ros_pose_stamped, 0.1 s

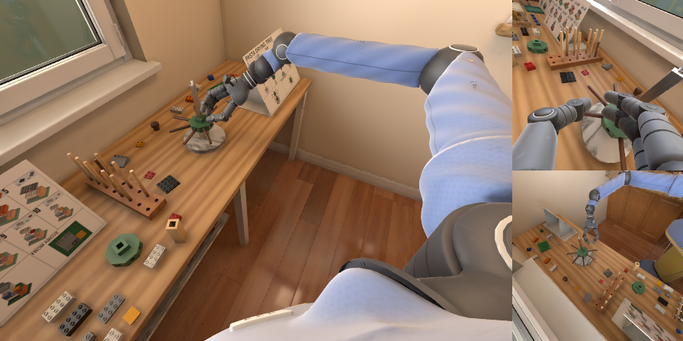R 840 -160 187, 11 82 -57, 98 2 22, 18, tips 0 -21 177, 15 20 178, -15 19 178. Base. Camera 127 -38 688, 59 -26 -76, -40 -91 0
pose: {position: {x: 0.8398, y: -0.1598, z: 0.1870}, orientation: {x: -0.583, y: -0.667, z: -0.388, w: 0.256}}
gripper: {position: 0.0184}
thumb: {thumb_x: 0.0000, thumb_y: -0.0212, thumb_z: 0.1766}
index: {index_x: 0.0152, index_y: 0.0200, index_z: 0.1781}
middle: {middle_x: -0.0152, middle_y: 0.0194, middle_z: 0.1778}
base: {forward: 0.0000, left: 0.0000, turn_left: 0.000}

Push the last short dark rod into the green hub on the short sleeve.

pose: {position: {x: 0.8236, y: -0.1128, z: 0.2002}, orientation: {x: -0.498, y: -0.740, z: -0.403, w: 0.202}}
gripper: {position: 0.0182}
thumb: {thumb_x: 0.0000, thumb_y: -0.0218, thumb_z: 0.1766}
index: {index_x: 0.0152, index_y: 0.0199, index_z: 0.1780}
middle: {middle_x: -0.0152, middle_y: 0.0189, middle_z: 0.1780}
